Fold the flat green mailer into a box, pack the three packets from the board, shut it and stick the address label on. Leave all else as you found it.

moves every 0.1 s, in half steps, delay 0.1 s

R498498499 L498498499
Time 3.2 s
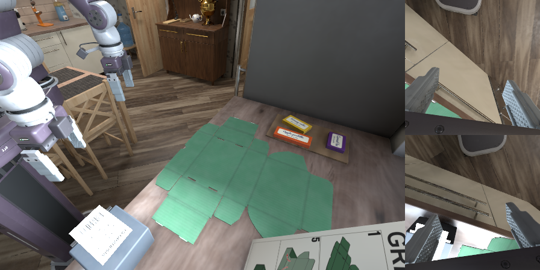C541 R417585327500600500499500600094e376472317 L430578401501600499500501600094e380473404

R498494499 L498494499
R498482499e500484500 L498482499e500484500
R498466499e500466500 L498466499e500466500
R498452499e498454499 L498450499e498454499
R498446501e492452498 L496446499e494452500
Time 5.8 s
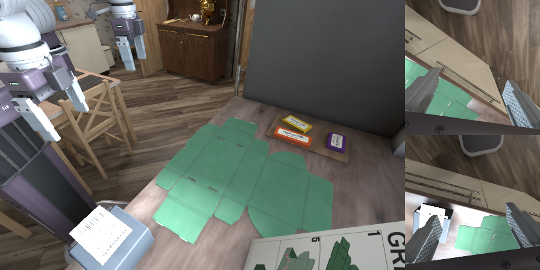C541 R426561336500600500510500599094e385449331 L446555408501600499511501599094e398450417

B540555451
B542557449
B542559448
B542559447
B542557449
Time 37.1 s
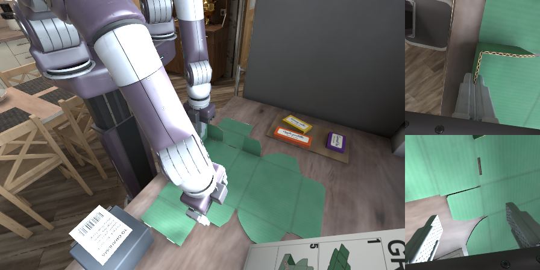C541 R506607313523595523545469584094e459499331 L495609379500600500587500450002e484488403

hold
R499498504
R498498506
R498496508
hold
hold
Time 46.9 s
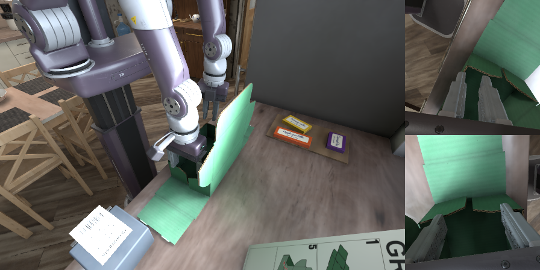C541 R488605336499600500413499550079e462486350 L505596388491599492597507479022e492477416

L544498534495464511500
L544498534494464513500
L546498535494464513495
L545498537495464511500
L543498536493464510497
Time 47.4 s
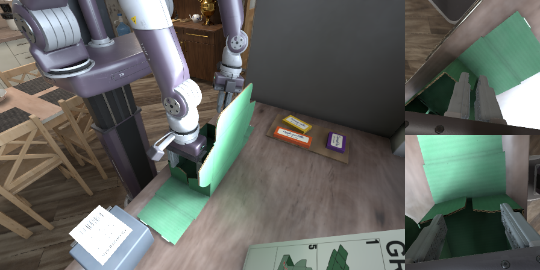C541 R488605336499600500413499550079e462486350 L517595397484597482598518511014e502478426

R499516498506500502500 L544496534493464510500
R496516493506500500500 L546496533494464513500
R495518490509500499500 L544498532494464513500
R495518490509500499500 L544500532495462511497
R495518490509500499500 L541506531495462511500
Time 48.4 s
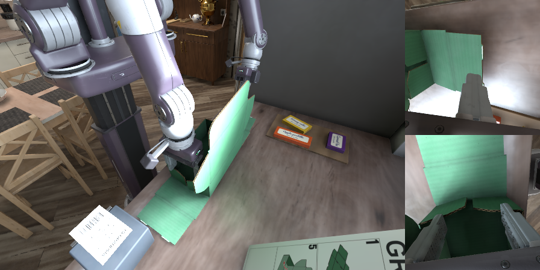C541 R487605334503600506413499549079e459486347 L536598414483590460568540562000e517486447

L508528515496478507500
L503510503
L501500498
hold
hold
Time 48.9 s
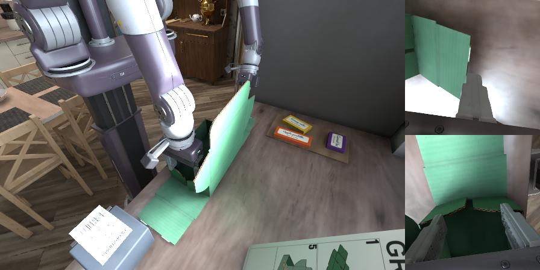C541 R487605334502600506413499549080e459486347 L539605419486587453552547571000e521492451

hold
L501500496
L502500492
hold
hold
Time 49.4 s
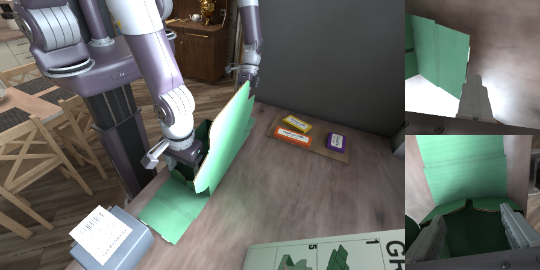C541 R487605334502600506413499550080e459486347 L539605418486587453552547571000e521492450

hold
R498516499 L504534501
L508564502
L504574499
L497560489
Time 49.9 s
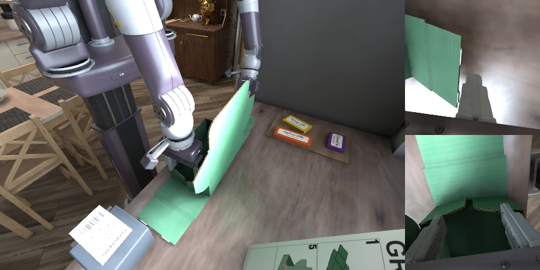C541 R487605333502600506413499550080e459486347 L540611418486587453552547571000e523498450

L487534475
R500516500 L479506464502498501500
R504516507496500505500 L479474464501500504500
R509516513491500510500 L481448467497500510500
R507516512 L481438465493500510500
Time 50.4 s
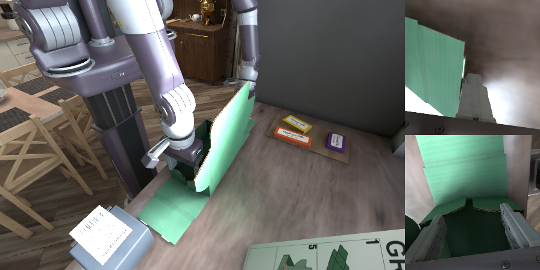C541 R487605334502600505413499550079e460486348 L538619413485587454552547572000e523503446

Re520512502 L477440458489502509500
L471444449487502509500
L469452445487502509530
L472470448487502509500
L476484455487502509540
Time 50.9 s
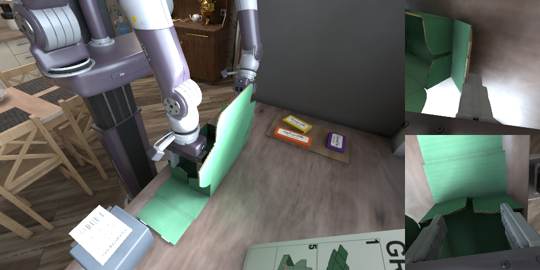C541 R488605336499600500414499550079e462485350 L532604404479582447548556567000e518493442

L478500456487502509530
L478506456489502507526
L473506450
L470502447499500502496
L470502449502500501500
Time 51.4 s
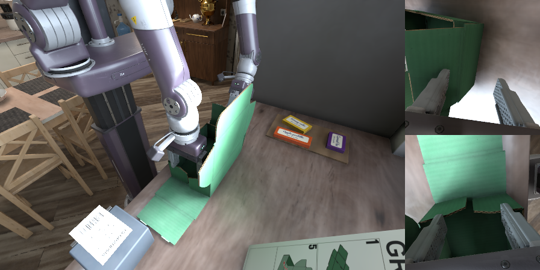C541 R488605336499600500413499550080e462485350 L525601392472575440545565561066e517495436

L472504454506500500493
L475502459513500498500
L478500464522498496493
L485506474528498490500
L492514485532498485495
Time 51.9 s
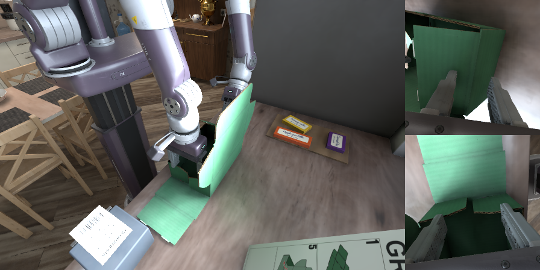C541 R488605336499600500413499550080e462485350 L518602380474581447546559567046e511493426

L498518493533498481500
L502522501536498479493
R498516499501500502500 L503522503536500479500
L503518505534500479500
L505514506530500484500
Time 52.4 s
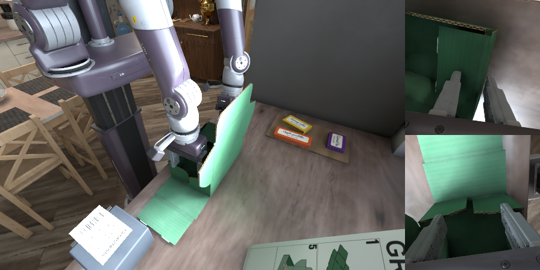C541 R489605336499600500413499550080e462485350 L517606379488595472551530580035e504488415

L505512506526498491496
L506510508523498494500
L506506508523500494496
L506504508529500488500
R498518499501500502491 L506504508532500483471
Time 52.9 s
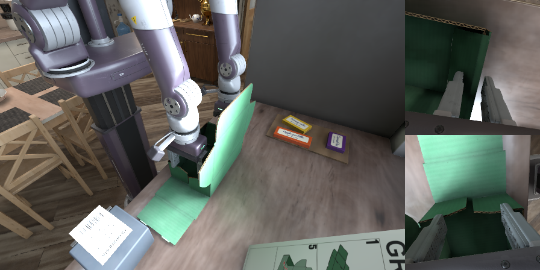C541 R488605336499600500413499549079e462485350 L517607380497600494553507585029e501488407

L506504508529500482500
R500500500500500500507 L501500498493500504500
hold
R501500502
L501502504
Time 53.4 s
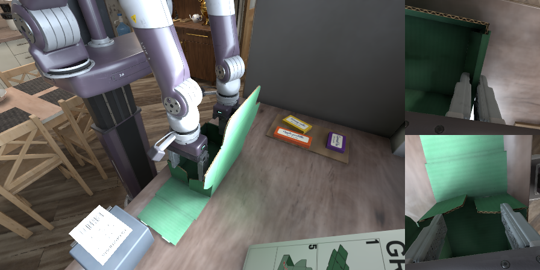C541 R489604335500600500413500549079e462485351 L517607379500600500553501585011e499488405

hold
L500502506504498499508
R497510503503500503500 L501506511
R497514503505500506500 L502506515507498496503
R497516503 L502506515515498492500
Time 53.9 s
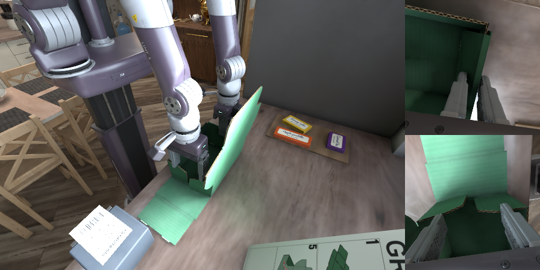C541 R489604335499600500413499549079e462485351 L518607380500600500553500585019e499488405

R498518501503500503495 L503502509521500487503
R498520501 L504500507523500486500
R498522501503500503494 L505500506521500487474
L503500503
R495520503
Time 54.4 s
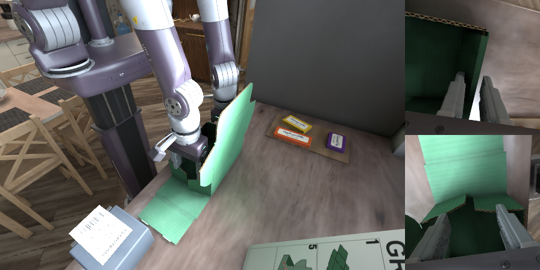C541 R489605335499600501413499549067e462486350 L518608381509598515551483584015e495491400

hold
L501502502500498500500
L499502502491498508500
L498502499481498513500
R494522505 L498502499477500514500
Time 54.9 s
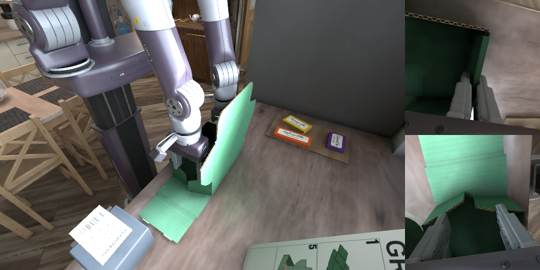C541 R489605335498600501413498549068e462486350 L518608382507599511552487585011e496490402

L500502500480500511500
L502502501490498505500
hold
hold
hold
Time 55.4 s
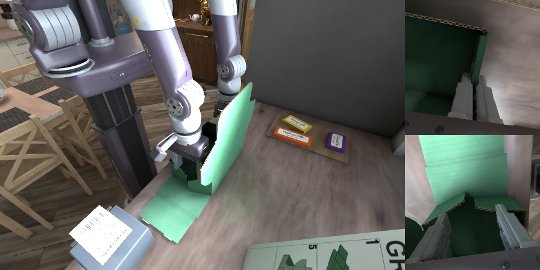C541 R489605335498600500413498549066e462486350 L518608381498600497552503585008e500488406

L502506501510500495500
L501510502523500486500
L503510503531500482500
L505510506533500481500
L505508506534500479500
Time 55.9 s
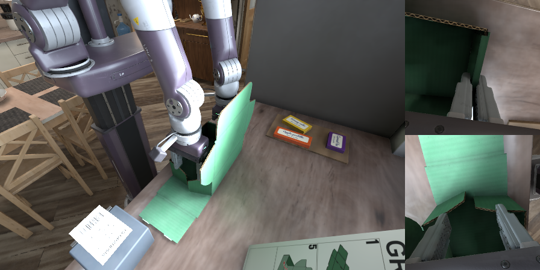C541 R489605335498600501413498549066e462486350 L518608382506599510552489585010e497490402

L505508506531500482500
L505506504522500488500
L503506503512500495518
L503504503502500501500
L502494501497500503500
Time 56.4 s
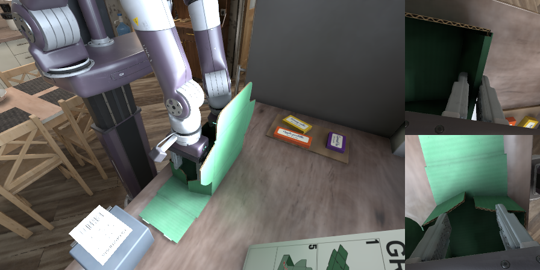C541 R489605335498600501413498549066e462486350 L518608382517595528549467581031e491495396

L497458495492500506500
R494520505 L494434492492500506500
L496452493494500505500
L499486498498498501468
L502504501
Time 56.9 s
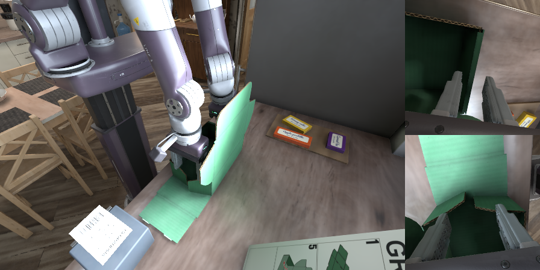C541 R489605335498600501413498549066e462486350 L517600381514596522550473582032e491487400

L500508500
L500514500
L500520500
L500524500
L500522500
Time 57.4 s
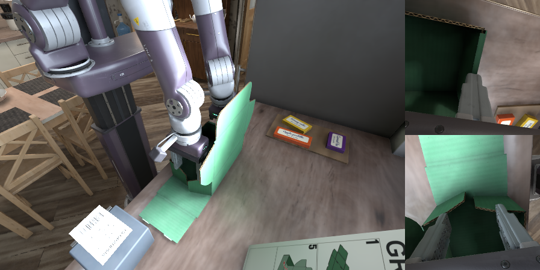C541 R489605335498600501413498549066e462486350 L517603381514597522550474583000e492489399

L500522500
hold
hold
L502522501
L502522501499502504500
L502506501491502508500
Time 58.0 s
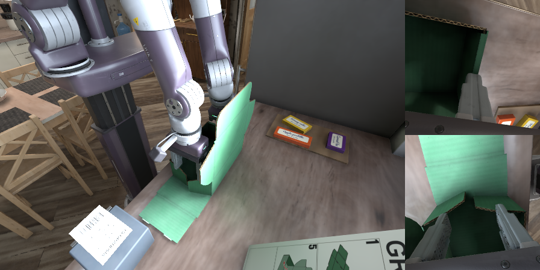C541 R489605335498600500413498549066e462486350 L517603381515596523549473583000e491490399

L502490501481500513530
L501488502476500518500
R494514505 L501496504474500517500
R490486505504504501500 L501528504479500513500
R486456504504508501497 L501552502488500507470
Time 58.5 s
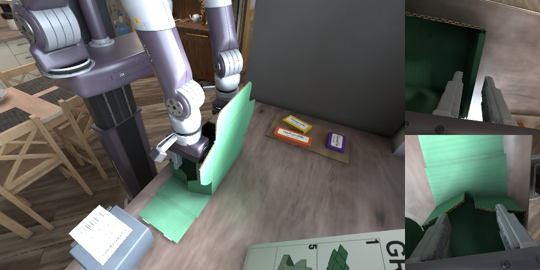C541 R489605335498600501413498549067e462486350 L518603381503600506552493585030e496485404

R489446497504516499500 L499542504493500502500
R485458493508524500494
R485478489510532501500
R489490482513534500494 L497500503500500500500
R489496480513534500500 L502496507498500501500
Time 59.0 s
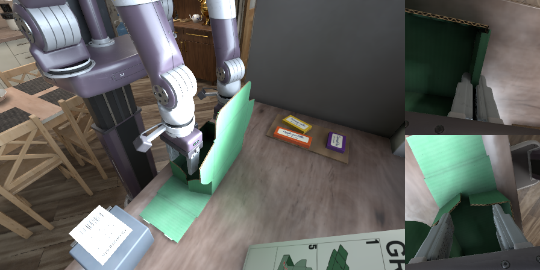C541 R486596334499600508425494565052e457478349 L518609382501600501552499585008e499489405

R489496480513536500494 L508492515494500505500
R489496482513536500500 L513490527493500504500
R488494484513536500494 L519492535493500502500
R488496484513534500500 L523496542495500503500
R490498484511534499495 L526498546
